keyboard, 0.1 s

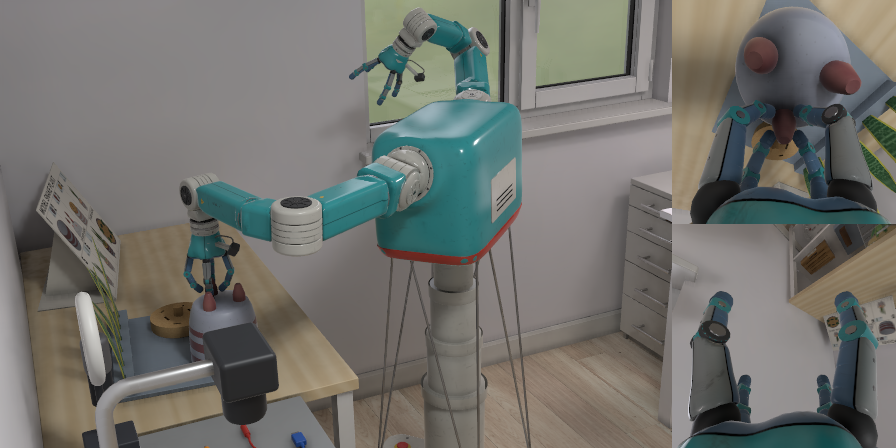R 80 485 2354, -58 76 28, -80 -46 -40, 126, tips 0 -73 123, 72 0 123, 0 72 123, -72 0 123. L -308 761 1673, -1 100 -1, 6 -1 -100, 32, tips 0 23 123, 22 0 123, 0 -22 123, -22 0 123. Base. Camera 920, -2 35 94, 100 5 0

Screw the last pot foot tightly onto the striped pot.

L> q12
